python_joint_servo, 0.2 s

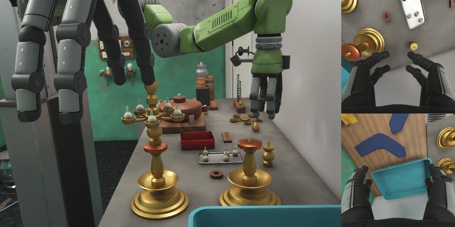R joints 46 -8 95 30 110 160 -26, 386 -512 342, 0 0 -100, 0 100 0, 126, tips 18 -74 147, 18 74 147, -18 74 147, -18 -74 147. L joints -23 21 16 75 122 145 44, 529 6 182, -1 0 -100, 19 98 0, 39, tips 19 28 147, 18 -27 146, -18 -27 146, -18 27 146. Torso joints 821. Base. Camera 540 -766 391, -31 91 -27, 95 31 -6
right.servo_j([0.803, -0.132, 1.649, 0.528, 1.913, 2.790, -0.461])
right.gripper.move(0.126)
right.move_thumb(0.018, -0.074, 0.147)
right.move_index(0.018, 0.074, 0.147)
right.move_middle(-0.018, 0.074, 0.147)
right.move_ring(-0.018, -0.074, 0.147)
left.servo_j([-0.400, 0.366, 0.271, 1.306, 2.135, 2.535, 0.772])
left.gripper.move(0.039)
left.move_thumb(0.019, 0.028, 0.147)
left.move_index(0.018, -0.027, 0.146)
left.move_middle(-0.018, -0.027, 0.146)
left.move_ring(-0.018, 0.027, 0.146)
torso.move(0.821)
base.move(0.000, 0.000, 0.000)

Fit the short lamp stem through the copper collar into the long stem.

left.servo_j([-0.322, 0.352, 0.188, 1.348, 2.217, 2.420, 1.019])
left.gripper.move(0.032)
left.move_thumb(0.019, 0.023, 0.147)
left.move_index(0.018, -0.023, 0.146)
left.move_middle(-0.018, -0.023, 0.146)
left.move_ring(-0.018, 0.023, 0.146)
